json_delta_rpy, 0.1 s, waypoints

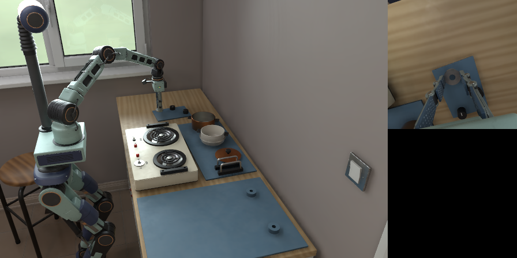R 538 374 68, 1 0 -100, -1 100 0, 43. Base. Camera 268 -1572 1009, 21 84 -49, 97 -25 0

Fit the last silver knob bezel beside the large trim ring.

{"arm": {"position": {"x": -41.5, "y": -79.6, "z": 30.3}, "rotation": {"roll": -0.2, "pitch": 0.2, "yaw": 0.0}, "grip": 0.24}, "base": {"forward": 0.0, "left": 0.3, "turn_left": 0.0}}
